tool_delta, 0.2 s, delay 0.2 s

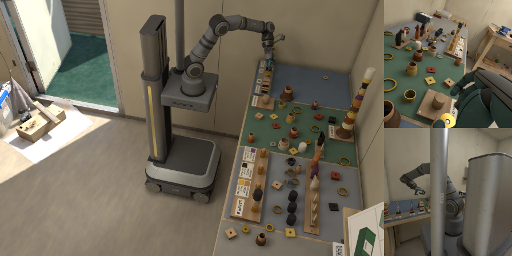R 455 1140 1640, 37 91 -17, -42 0 -91, 28, tips 13 11 90, 13 67 91, 5 36 62. Base. Camera 1318, 0 70 71, 100 -1 0

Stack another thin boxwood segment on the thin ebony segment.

R519608568489498525499t500500500i500500500m500501500 B500500500
